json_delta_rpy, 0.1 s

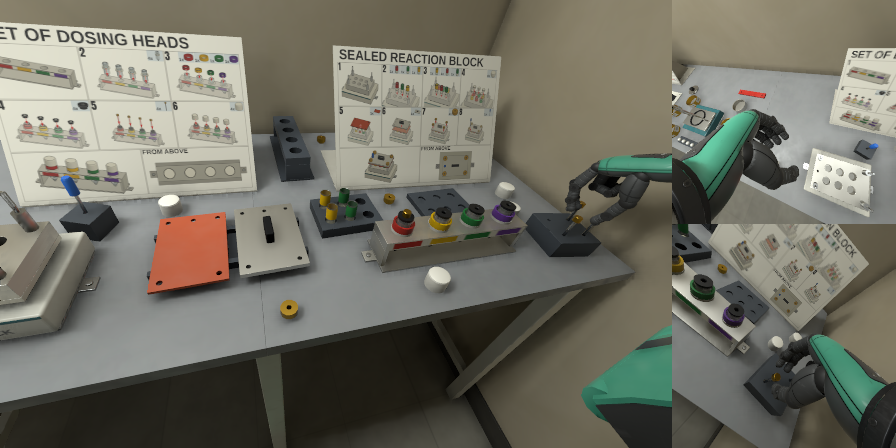R 340 -657 103, 0 0 -100, 100 -4 0, 25, tips 15 26 124, 24 67 125, 6 67 125, -10 40 66, -21 40 59. L 615 380 337, -5 -36 -93, -84 -48 23, 44, tips 15 -17 124, 21 -76 125, 4 -76 125, -12 -76 122, -28 -78 110. Base. Head -26 30. Camera 182 -40 390, 64 -38 -67, -43 -90 10

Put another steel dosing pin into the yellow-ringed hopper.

{"right": {"position": {"x": 0.1, "y": -0.1, "z": -3.8}}, "left": {"grip": 0.45}}
